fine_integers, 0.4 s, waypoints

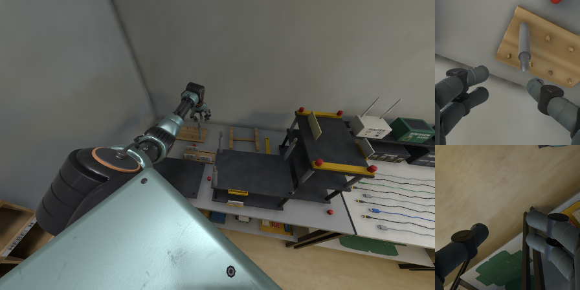R 227 -301 883, 9 -15 -98, 21 97 -12, 36, tips 0 -27 145, 12 26 147, -12 26 147. L 596 586 1010, 25 19 -95, -77 63 -8, 36, tips 0 27 146, 12 -25 146, -12 -26 146. Base. Head 40 50. Camera 111 51 1613, 49 41 -77, 64 -77 0
22709,-30115,88312,3107,30097,-2077,3587,0,-2713,14543,1152,2584,14652,-1151,2584,14652,59567,58583,101011,-12224,25506,896,3587,0,2731,14556,1152,-2543,14608,-1152,-2588,14641,0,0,0,6979,8736

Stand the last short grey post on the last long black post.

22708,-30104,88316,3109,30099,-2061,3627,0,-2742,14549,1151,2632,14660,-1151,2632,14660,58549,61328,99865,-11165,25566,1219,3576,0,2729,14561,1152,-2553,14602,-1151,-2597,14635,-1,0,2,6972,8736
